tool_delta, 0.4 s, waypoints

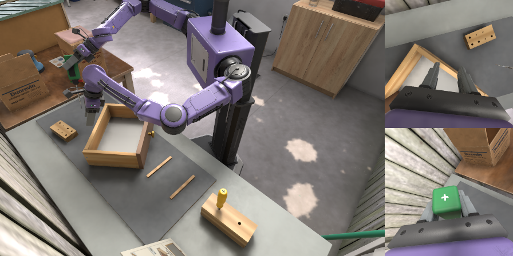R -541 596 908, -75 51 -42, -14 50 86, 46. L -407 695 673, -33 93 -15, -39 2 92, 45. Base. Camera 1624, 3 74 67, 100 -4 0

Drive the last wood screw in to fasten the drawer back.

R469588460487495554490 L491521496479498550500 B500500500
